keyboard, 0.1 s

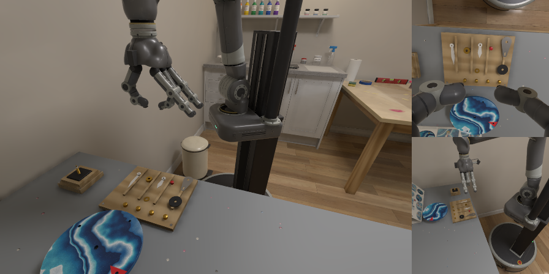R -145 198 506, 0 100 0, 95 0 -30, 34, tips 0 -30 158, 30 125 157, 0 27 160, -30 125 157. Base. Camera 486, 1 50 86, 100 -1 0

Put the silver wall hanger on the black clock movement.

> d15 f1 s1
